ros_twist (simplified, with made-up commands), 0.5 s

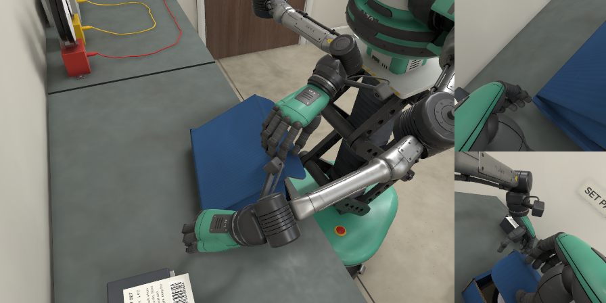R 487 247 173, 31 12 -94, 89 30 34, 41, tips 14 19 124, 21 74 126, 4 75 126, -13 75 121, -28 76 110. L 657 303 57, -15 -18 -97, -79 61 2, 85, tips 15 3 124, 21 -97 126, 4 -96 125, -12 -97 122, -28 -97 106. Base. Camera 797 648 687, -28 -64 -72, -92 40 1

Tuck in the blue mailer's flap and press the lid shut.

right_twist: {linear: {x: -0.003, y: 0.008, z: -0.005}, angular: {x: 0.01, y: -0.02, z: -0.15}}
right_gripper: {position: 0.041}
right_thumb: {thumb_x: 0.002, thumb_y: 0.002, thumb_z: 0.002}
right_index: {index_x: 0.000, index_y: 0.000, index_z: 0.000}
right_middle: {middle_x: 0.000, middle_y: 0.000, middle_z: 0.000}
right_ring: {ring_x: 0.000, ring_y: 0.000, ring_z: 0.000}
right_little: {little_x: 0.000, little_y: 0.000, little_z: 0.000}
left_twist: {linear: {x: -0.006, y: -0.023, z: -0.003}, angular: {x: 0.00, y: 0.00, z: -0.14}}
left_gripper: {position: 0.085}
left_thumb: {thumb_x: 0.000, thumb_y: 0.000, thumb_z: 0.000}
left_index: {index_x: 0.000, index_y: 0.000, index_z: 0.000}
left_middle: {middle_x: 0.000, middle_y: 0.000, middle_z: 0.000}
left_ring: {ring_x: 0.000, ring_y: 0.000, ring_z: 0.000}
left_little: {little_x: 0.000, little_y: 0.000, little_z: 0.000}
cmd_vel: {linear: {x: 0.000, y: 0.000}, angular: {z: 0.000}}
